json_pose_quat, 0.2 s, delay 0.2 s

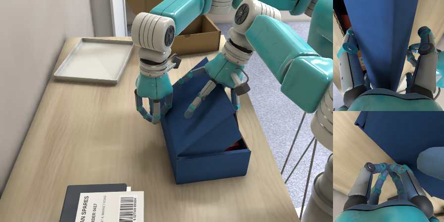R 580 -69 69, 1 -1 -100, 5 100 -1, 6, tips 0 -10 122, 4 0 122, 0 10 123, -6 0 123. L 472 -33 113, 41 -4 -91, 69 67 29, 126, tips 0 77 121, 76 0 121, 0 -77 121, -77 0 121. Base. Camera 698 552 573, -18 -77 -61, -97 23 0
{"right": {"position": [0.580, -0.069, 0.069], "rotation": [0.007, 0.024, 1.000, -0.003], "gripper": 0.006, "thumb": [0.000, -0.010, 0.122], "index": [0.004, 0.000, 0.122], "middle": [0.000, 0.010, 0.123], "ring": [-0.006, 0.000, 0.123]}, "left": {"position": [0.472, -0.033, 0.113], "rotation": [0.201, 0.400, 0.891, 0.070], "gripper": 0.126, "thumb": [0.000, 0.077, 0.121], "index": [0.076, 0.000, 0.121], "middle": [0.000, -0.077, 0.121], "ring": [-0.077, 0.000, 0.121]}, "base": [0.000, 0.000, 0.000]}

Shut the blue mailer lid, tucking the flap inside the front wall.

{"right": {"position": [0.579, -0.068, 0.067], "gripper": 0.000, "thumb": [0.000, -0.007, 0.121], "index": [0.003, 0.000, 0.121], "middle": [0.000, 0.006, 0.121], "ring": [-0.002, 0.000, 0.120]}, "left": {"position": [0.455, -0.030, 0.122], "rotation": [0.205, 0.405, 0.888, 0.074], "thumb": [0.000, 0.070, 0.123], "index": [0.070, 0.000, 0.123], "middle": [0.000, -0.066, 0.125], "ring": [-0.068, 0.000, 0.124]}}
